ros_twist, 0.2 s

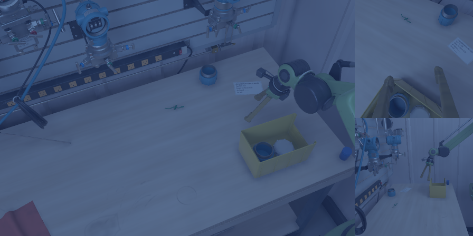R 620 145 176, 30 26 -92, 67 -74 1, 96. Camera -78 700 1258, 57 -21 -80, -38 -93 -3

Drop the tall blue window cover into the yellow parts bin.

twist: {linear: {x: 0.227, y: -0.005, z: -0.039}, angular: {x: 0.06, y: -0.12, z: -0.45}}
gripper: {position: 0.096}
